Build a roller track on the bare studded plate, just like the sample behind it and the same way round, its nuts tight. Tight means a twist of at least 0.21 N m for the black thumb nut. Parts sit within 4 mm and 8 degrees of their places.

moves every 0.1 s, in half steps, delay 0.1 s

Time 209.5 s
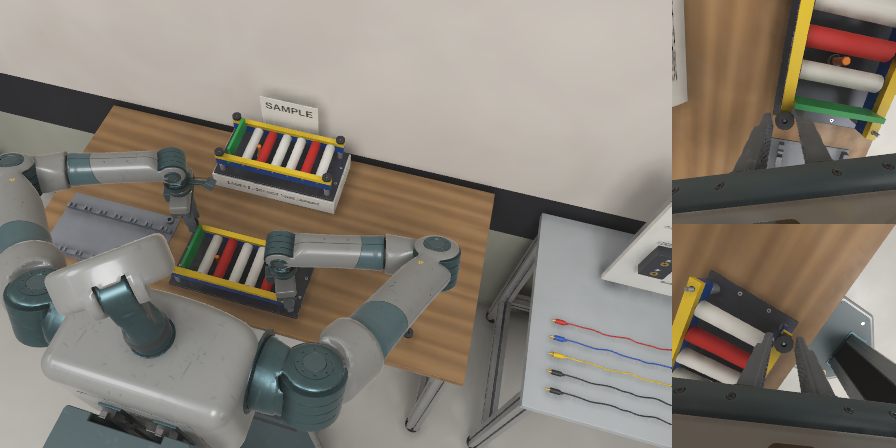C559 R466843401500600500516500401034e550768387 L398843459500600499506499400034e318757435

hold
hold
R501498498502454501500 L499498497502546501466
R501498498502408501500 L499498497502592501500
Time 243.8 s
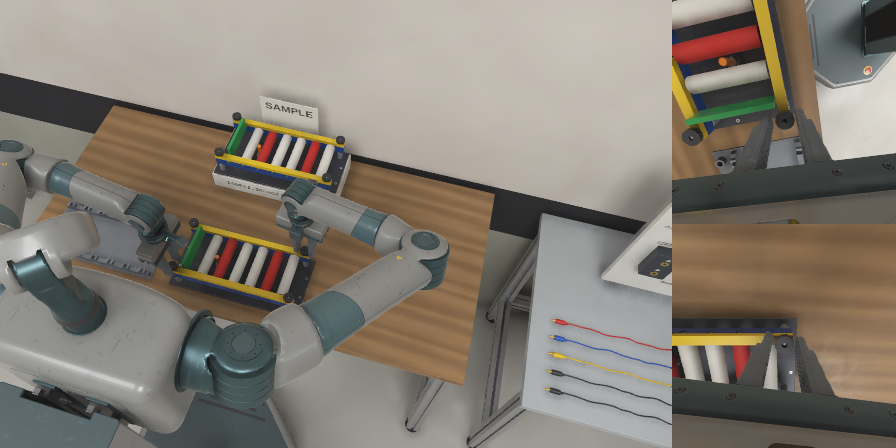C559 R477843435500600500593500464034e540755383 L388843424500600500476500403035e307765450

R498498499502574501500 L499498497502362501500
R498498499502620501500e497522492 L499500497500362500500
R498498499500636500500 L499500497501366498500
R498498499500638500500 L498500499501394498500
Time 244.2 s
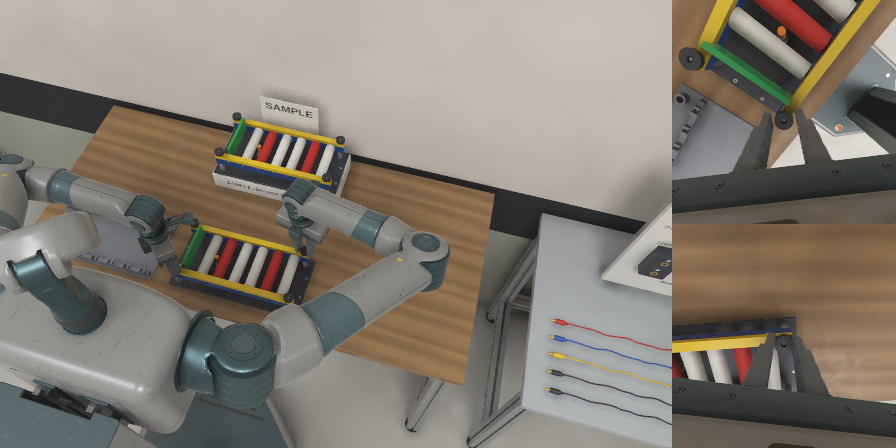C559 R477843435500600500582500443026e540757382 L388842424500600500554500416035e306773446

R498498499500638500500 L499500497500436500466
R498498499500638500500 L499500497500510500500
R498498499500638500500 L501498498500576500500e508470520
R498498499500638500500 L501498498500620500500
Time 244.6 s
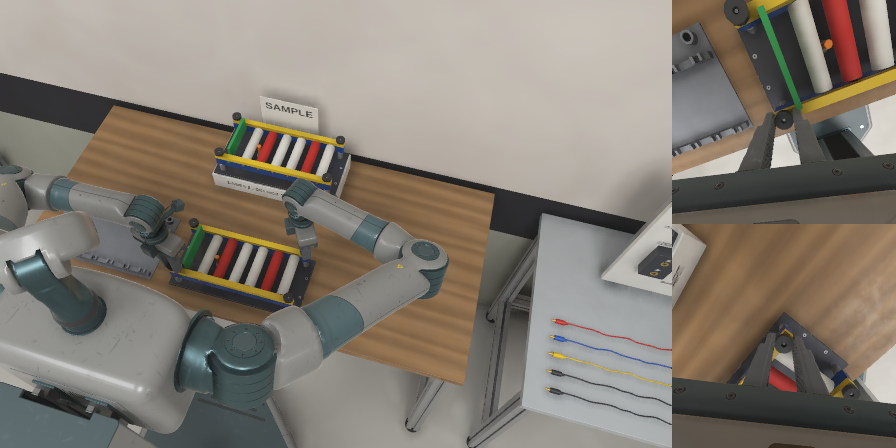C559 R477843435500600500514500401026e540762380 L387843424500600500585500448027e305777443

R498498499500638500500e492528494 L501498498500636500500
R498498499500638500500 L501498498500638500500
R498498499500638500500 L501498498500638500500
R498498499500638500500 L501498498500638500500e513452527
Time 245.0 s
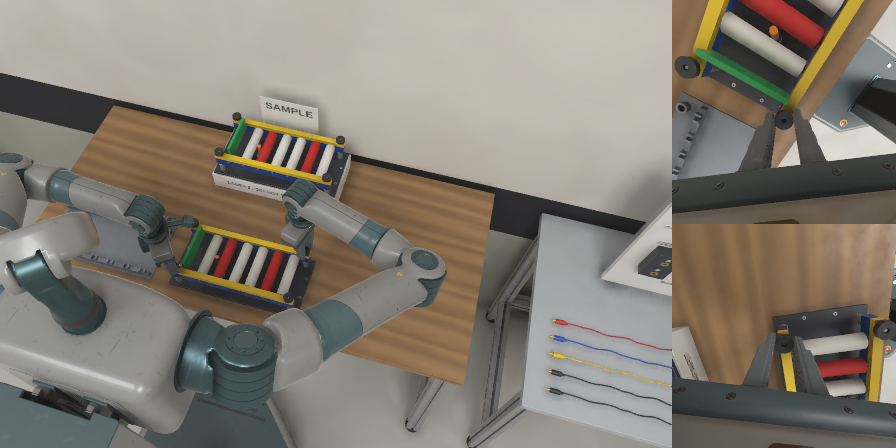C559 R477843435500600500437500422026e539767378 L387843424500600500527500404027e306770447

R498498499500634500500 L500498500500632500500
R498498499500606500500 L500498500500606500500
R498498499500564500510 L500498500500564500510
R498498499500490500508 L500498500501492498508
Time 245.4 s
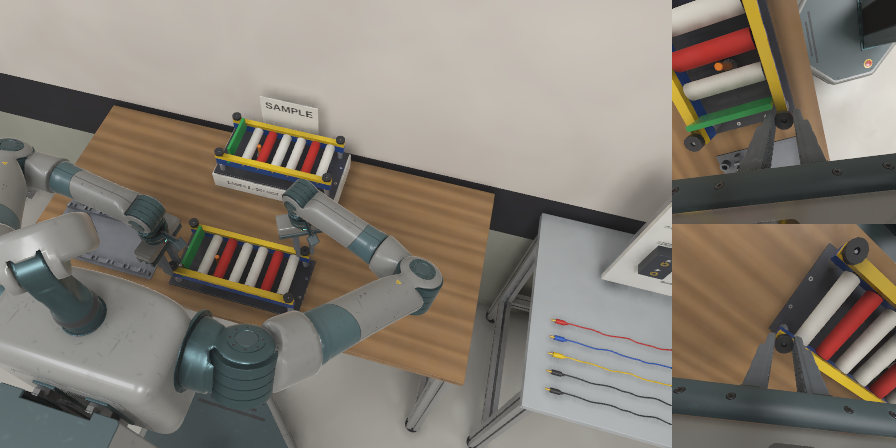C559 R477843435500600500401500488026e537773375 L387843424500600500453500412027e308762451

R498498499500426500500e505476512 L498498499501426498500
R499498497500382500500 L497498496500380500500
R499496497500366500500 L497498496500364500500
R500498496500362500500 L499500497500362500500e493542478
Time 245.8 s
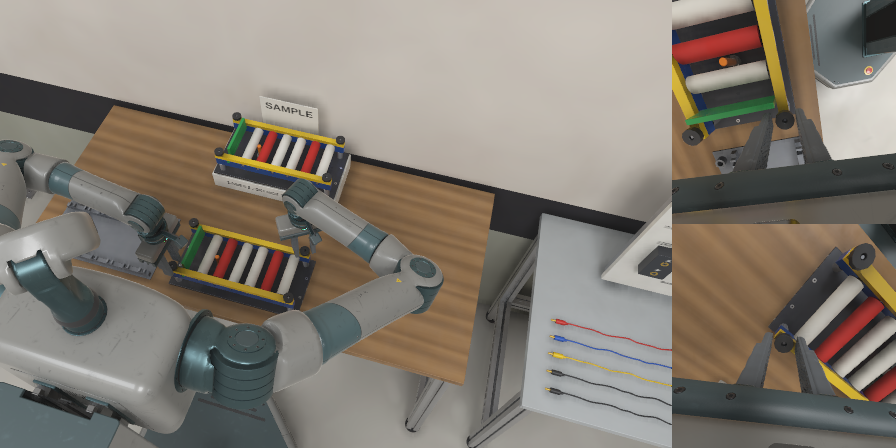C559 R477843436500600500407500464034e538771377 L388843424500600500476500403035e307765450

R501498498500362500500 L499500497502362501500
R501498498500362500500 L501500498500362500500
R499498497500362500500 L501498498500366500500
R499498497500362500500e503466515 L498498499500394500500
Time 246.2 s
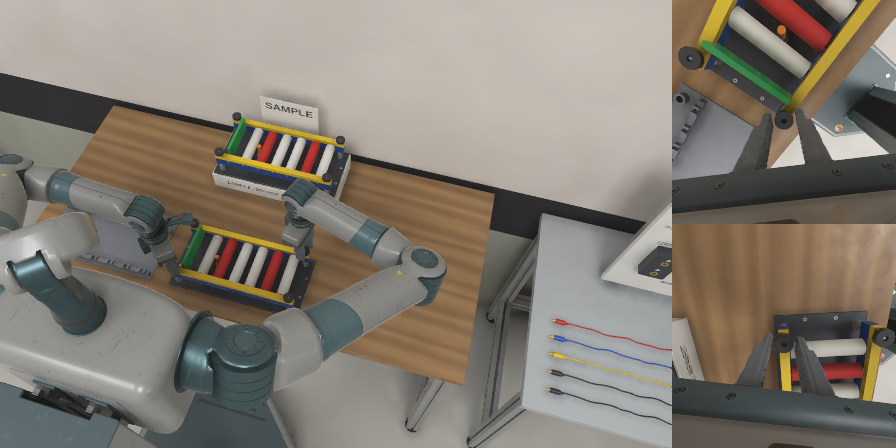C559 R477843435500600500462500407034e539765379 L388843424500600500554500416035e306773446

R499498497500360500500 L498498499502436501466
R500498500500362500500 L499500497500510500500
R500498500500362500500 L501500498500576500500e504470518
R498498499500362500500 L501500498500620500500
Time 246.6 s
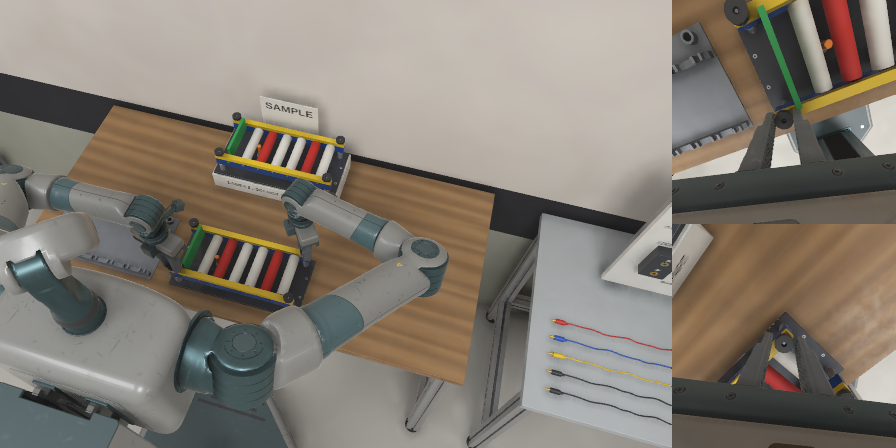C559 R477843435500600500542500409034e540760381 L387843424500600500585500448027e305777443

R499498497501368503500 L501500498500628500500
R499498497499406502500 L501500498500592500500
R501498498 L501500498500548500500
hold
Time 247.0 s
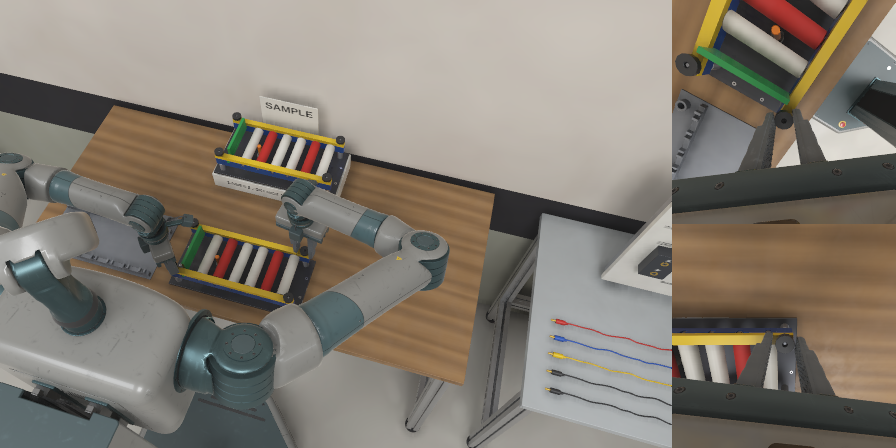C559 R476843435500600500593500463034e540756382 L387843424500600500534500406026e306770447

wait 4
R501498498
hold
hold
R501500498500488500500 L501500498501546498500
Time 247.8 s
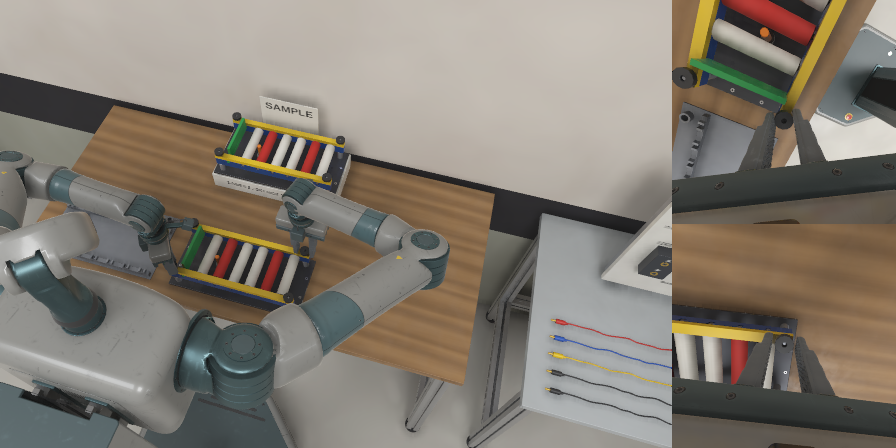C559 R477843435500600500595500469034e540755382 L387843424500600500527500404026e306770447

R501500498500484500466 L501500498501592498500
R501500498500522500500 L501500498500628500500e512454524
R499498497500576500500 L501500498500630500500
R501498498501620498500 L500498500500604500500
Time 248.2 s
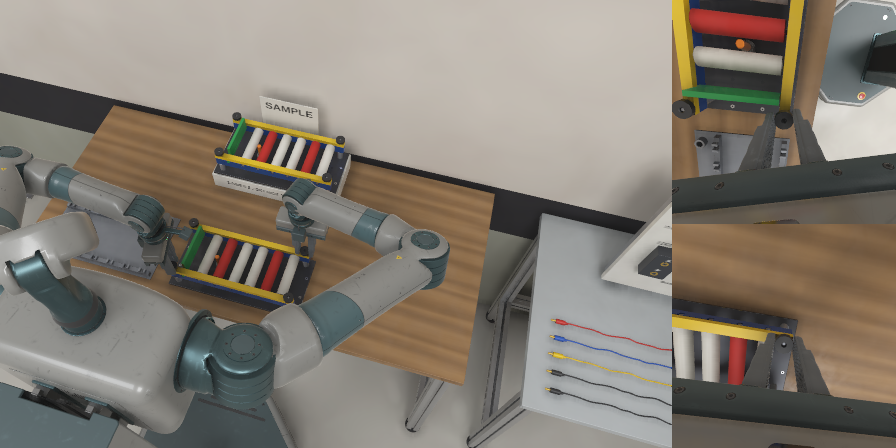C559 R477843435500600500596500472027e540755382 L387843424500600500486500401026e307766449

R501498498501634498500e497524492 L500498500500562500510
R501498498501638498500 L500498500500490500508
R499498497500638500500 L500498500500426500500
R499498497500638500500 L499500497500382500500
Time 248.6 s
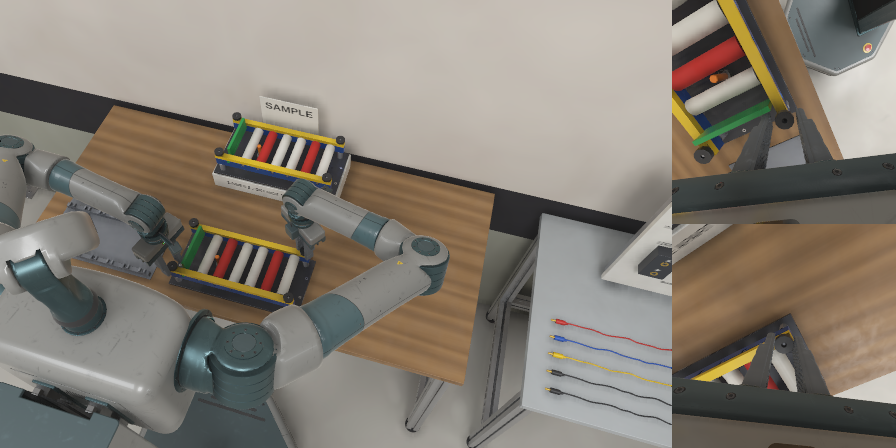C559 R477843435500600500552500415027e540759381 L388843424500600500446500416034e309761451

R501498498500638500500 L499500497502366501500
R501498498500638500500e495526493 L499500497502362501500e490542479
R501498498500638500500 L499498497502360501500
R501498498500638500500 L499498497501362498500
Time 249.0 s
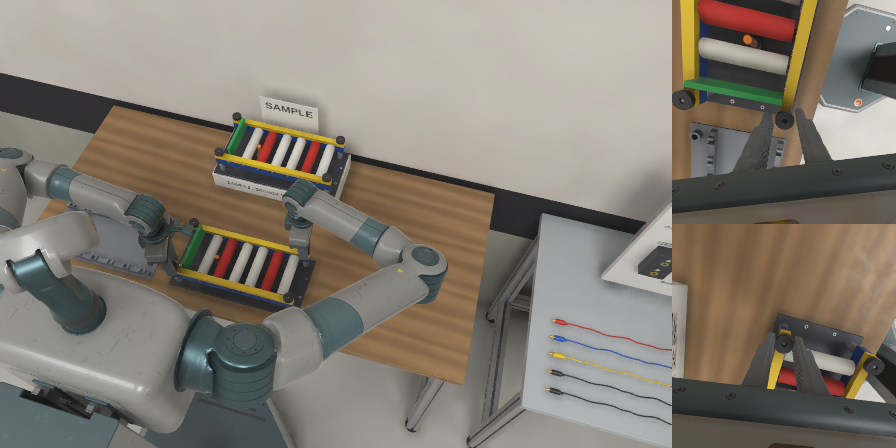C559 R477843435500600500473500404027e539765378 L388843424500600500516500401034e307769448

R501498498498640499500 L499498497501366498500
R501498498498640499500 L499500497500396500500
R501498498498634499500 L501500498500436500466
R501498498500604500500 L501500498500510500500
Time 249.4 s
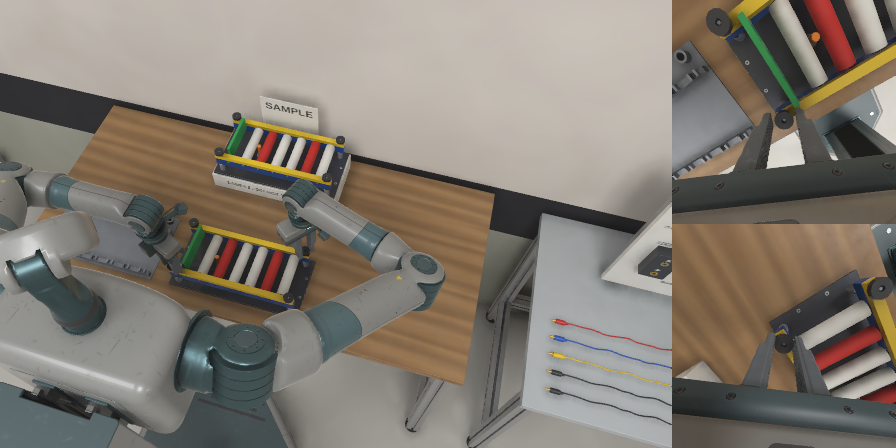C559 R477843435500600500411500454027e538770376 L387843424500600500581500441034e305776443

R501498498500564500510 L501500498500574500500e506470519
R501498498500490500507e502492505 L501500498500620500500
R499498497500426500500e505476512 L501500498500636500500
R499498497500380500500 L501498498500638500500
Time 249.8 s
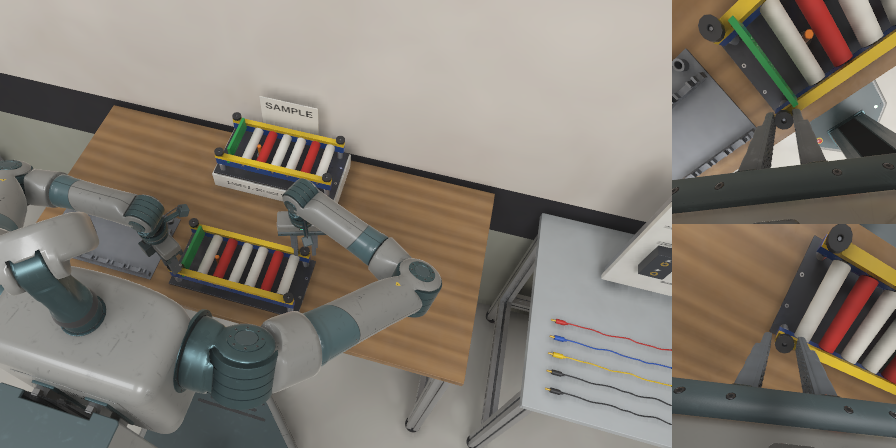C559 R477843435500600500400500496034e537773375 L387843424500600500564500423026e305773445

R498498499500366500500 L501498498500638500500
R499498497500362500500 L501498498500638500500
R499498497500362500500 L501498498500634500500
R501498498500362500500e506466514 L500498500500606500500
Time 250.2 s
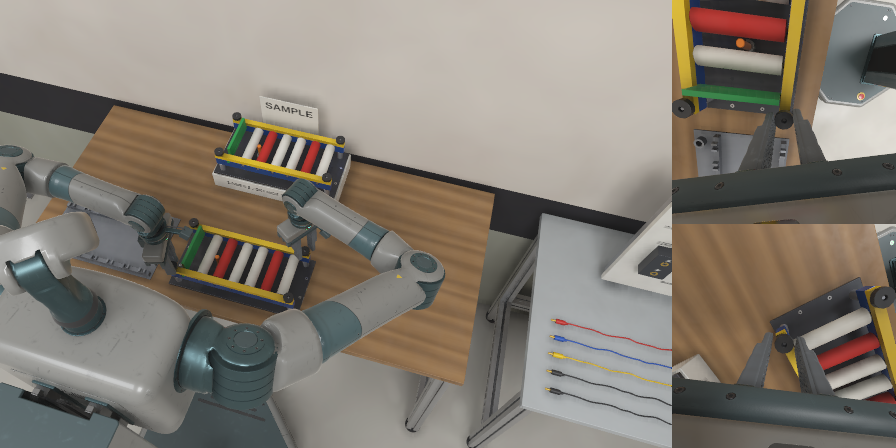C559 R477843435500600500428500430034e539768377 L387843424500600500487500401026e307766449

R499498497500362500500 L500498500500564500510
R501498498502362501500 L500498500501490498508e498498499
R499498497499362502500 L498498499500424500500
R499498497499362502500 L499498497500380500500
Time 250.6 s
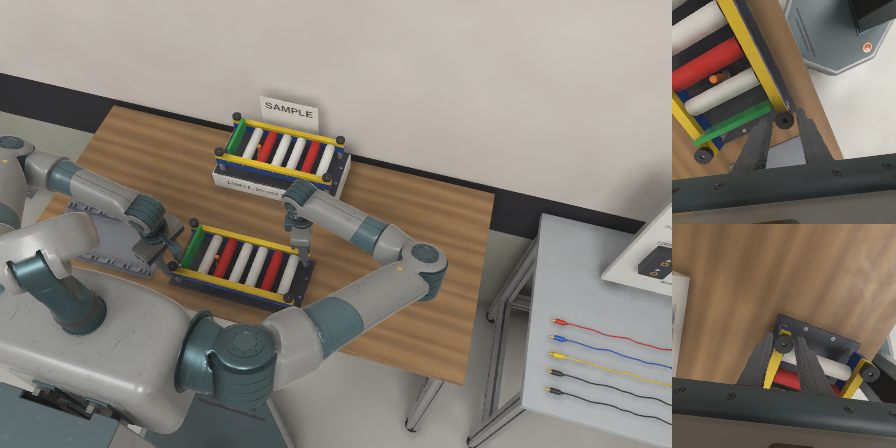C559 R477843435500600500502500400034e540762380 L388843424500600500446500416034e309762451

R498498499500362500500 L499500497500364500500
R498498499502362501500 L499500497502362501500
R498498499502366501500e500470513 L499500497502362501500e491544478
R499498497500394500500 L499498497500362500500
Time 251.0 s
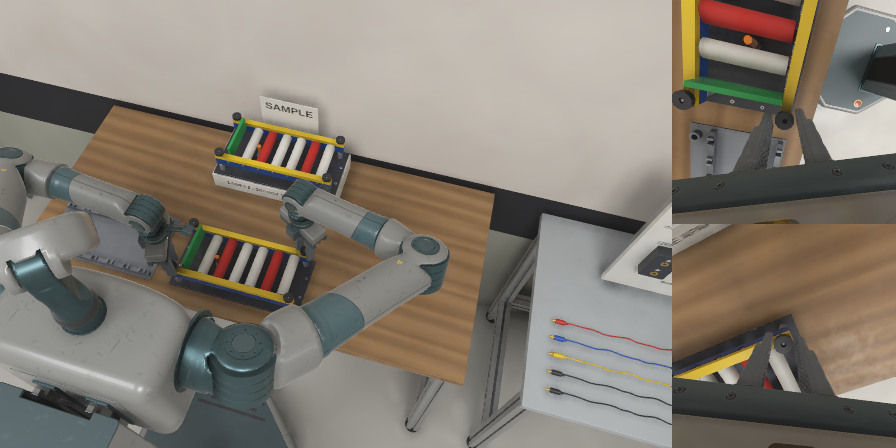C559 R477843435500600500575500433034e540758381 L388843424500600500517500401034e306769448

R501498498500436500466 L501498498501368498500
R499498497500510500500 L498500499500396500500
R501498498500574500500 L499500497502436501466
R501498498500620500500 L499500497500510500500
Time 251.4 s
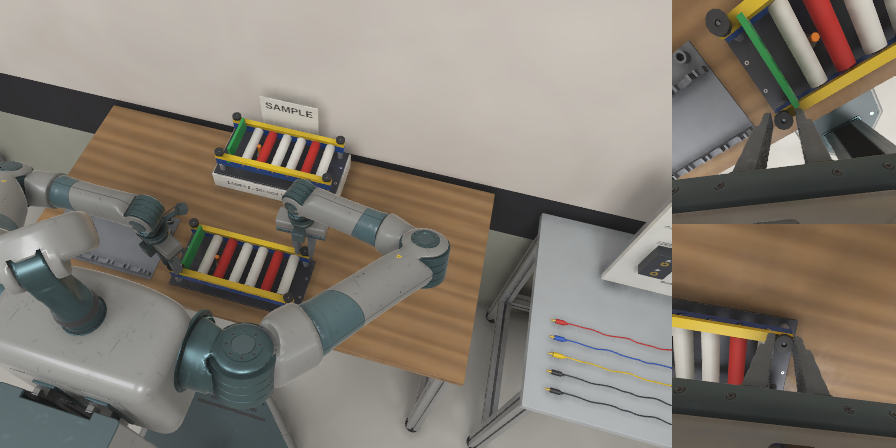C559 R477843435500600500596500472027e540755383 L387843424500600500581500441034e305776443

R501498498500636500500 L501498498500574500500e504470518
R501498498500638500500 L501498498500620500500
R501498498500638500500 L499498497500634500500
R501498498500638500500e495526493 L499498497500638500500
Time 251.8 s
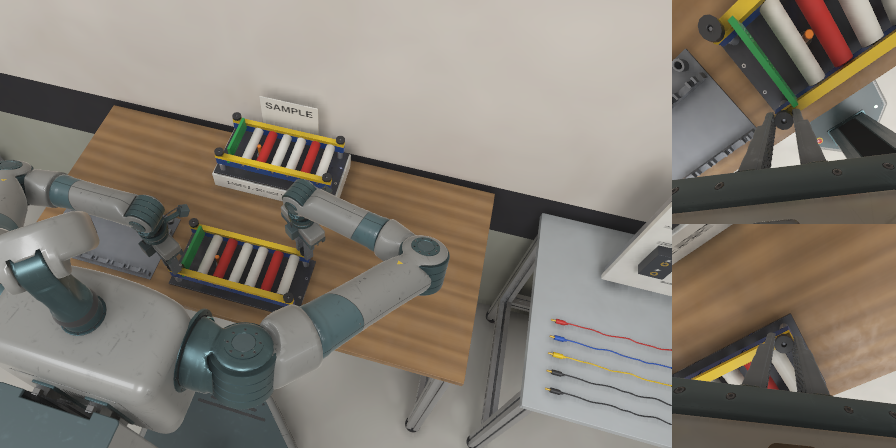C559 R477843435500600500552500415027e540759380 L387843424500600500564500423026e305773445

R501498498500638500500 L499498497500638500500
R501498498500638500500 L498498499500638500500e513450527
R501498498498638499500 L498498499500634500500
R501498498498640499500 L498498499500606500500
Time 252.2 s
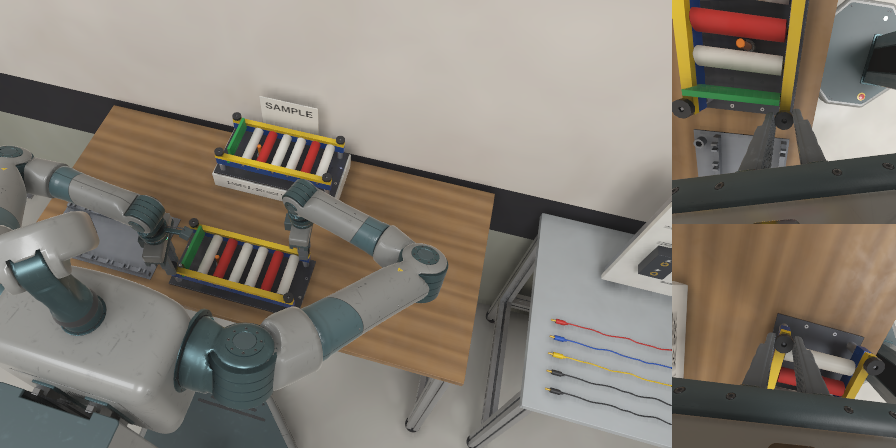C559 R477843435500600500473500404027e540764378 L387843424500600500487500401026e307766449

R501498498498640499500 L500498500500564500510
R501498498500638500500 L500498500500490500508
R501498498500632500500e491528491 L500498500500426500500
R501498498500604500500 L499498497500380500500
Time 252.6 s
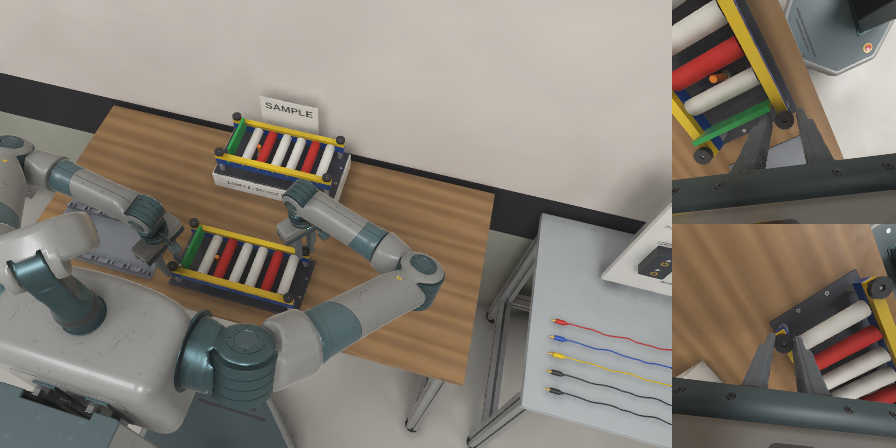C559 R477843435500600500411500454027e538770376 L388843424500600500446500416034e309761451

R501498498500564500510 L499498497502364501500
R499498497500492500507 L499498497502362501500e491544478
R499498497500426500500 L499500497500362500500
R499498497500380500500 L501500498500362500500
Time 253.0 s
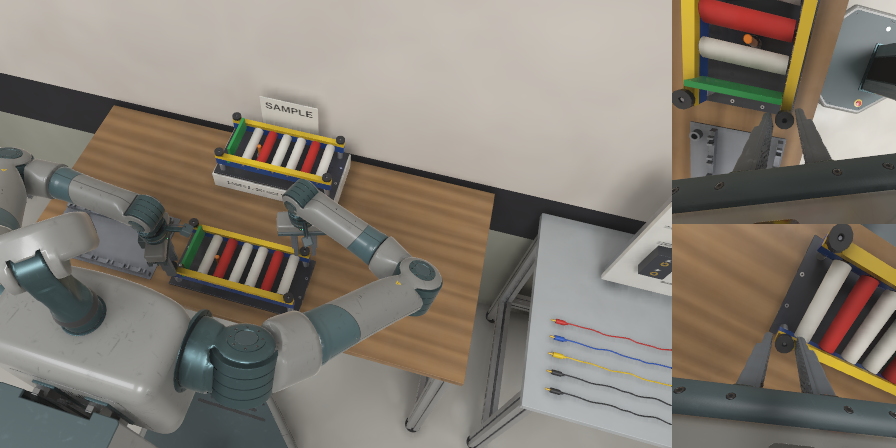C559 R477843435500600500400500496034e537773375 L387843424500600500517500401034e307769448

R499498497500364500500 L499500497500366500500
R499498497500362500500 L499498497502396501500
R498498499500362500500e505466516 L499498497502438501466
R499498497500362500500 L501500498500510500500e501490507
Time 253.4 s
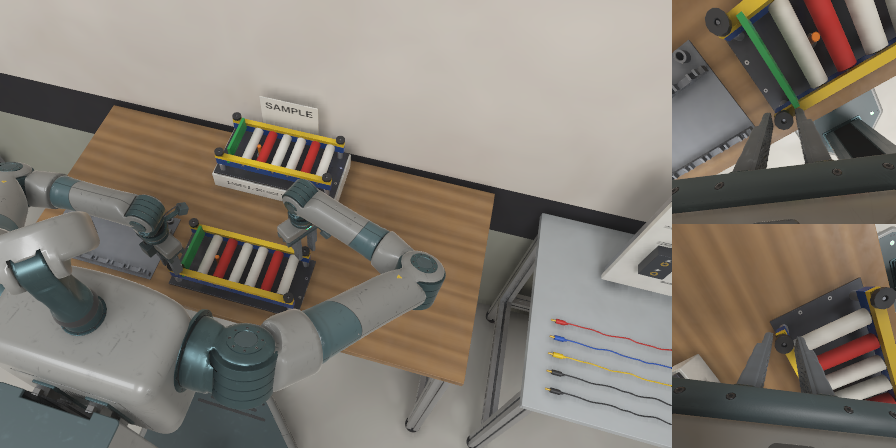C559 R477843435500600500429500430034e539768377 L387843424500600500581500441034e305776443

R501498498500362500500 L501500498500574500500e503468520
R501498498500362500500 L501500498500618500500
R501498498500370500500 L501498498500628500500
R499498497499408502500 L501498498500594500500
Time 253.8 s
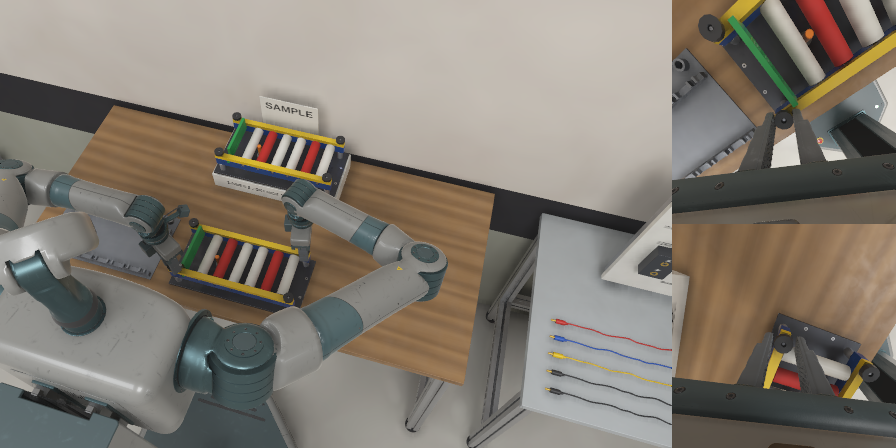C559 R477843435500600500502500400034e540762380 L387843424500600500564500423027e306773445

R498498499499450502500
hold
hold
hold
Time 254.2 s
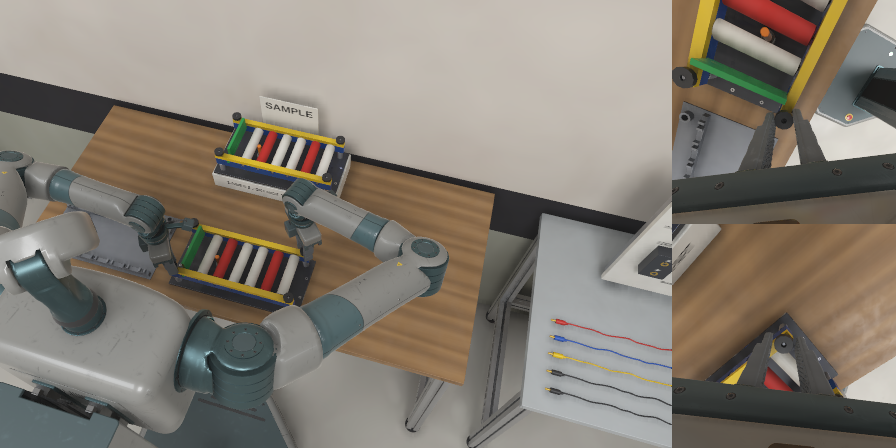C559 R477843435500600499543499410034e540760381 L387843424500600500527500404026e307770447

R501498498502456501500 L501498498500546500500
R501498498502410501500 L501498498500592500500
R501498498502374501500e503468513 L501498498500628500500
R499498497500370500500 L501498498500630500500
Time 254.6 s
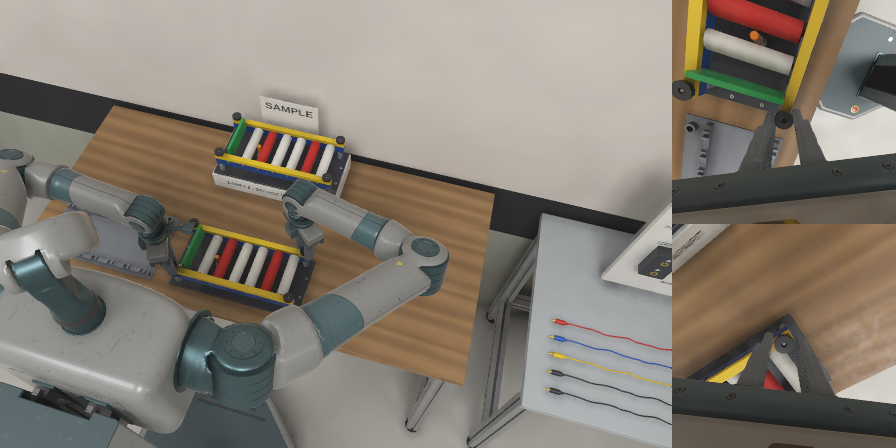C559 R477843435500600500561500420034e540759381 L387843424500600500506500400026e307768448

R499498497500396500500 L500498500500604500500e510462519
R499498497500436500466 L500498500500564500510
R501498498500510500500 L500498500500490500508
R501498498500574500500 L501498498500426500500
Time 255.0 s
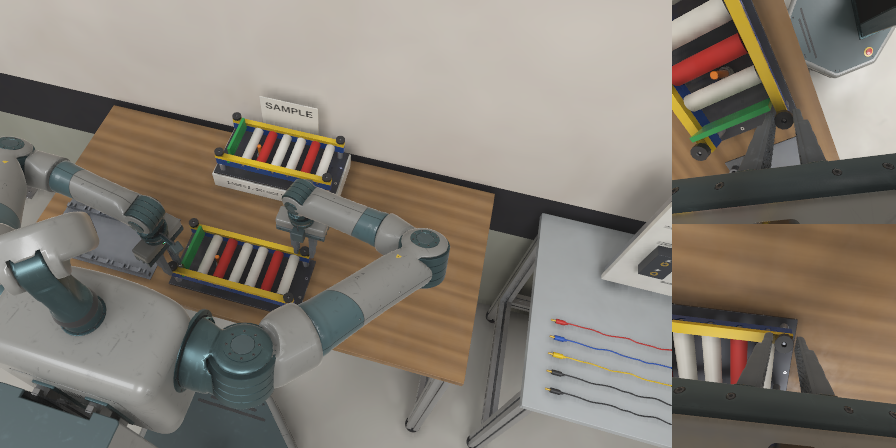C559 R477843435500600500596500473027e540754383 L387843424500600500445500416033e309762451

R501498498500620500500 L497500496500380500500e487536482
R501498498501634498500 L497500496501366498500
R501498498501638498500 L499498497500362500500
R501498498501638498500 L499498497500362500500
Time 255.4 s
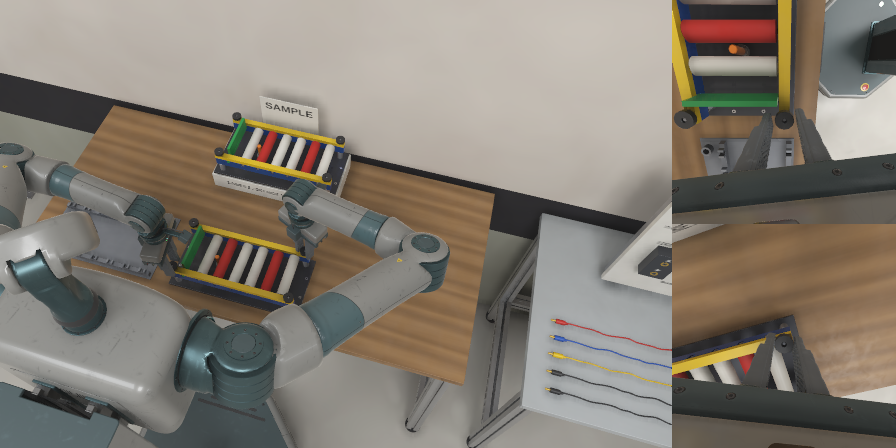C559 R477843435500600500568500427027e540758381 L387843424500600500496500400034e307766449

R501498498500638500500 L501498498500362500500
R501498498500638500500e495526493 L499500497500366500500
R501498498500638500500 L499500497500394500500
R501498498500638500500 L499500497502436501466
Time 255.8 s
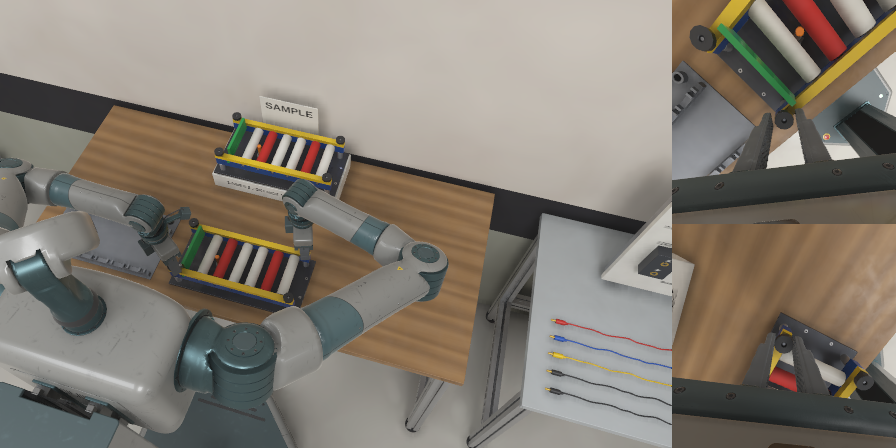C559 R477843435500600500494500400026e540763379 L387843424500600500570500428034e305775444

R501498498498638499500 L501500498502510501500e503492506
R501498498498640499500 L501498498502576501500
R501498498498640499500 L501498498500620500500
R501498498500634500500 L501498498500636500500
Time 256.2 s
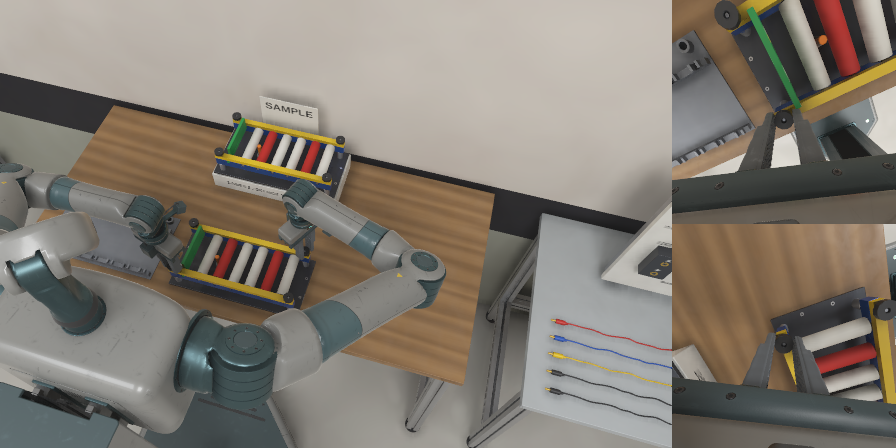C559 R477843435500600500423500437026e539768377 L387843424500600500577500436027e305775444

R501498498500604500500 L501498498500638500500
R501498498500562500510 L501498498500638500500e510450528
R499498497500490500508 L501498498500638500500
R499498497500426500500e505476512 L501498498500632500500
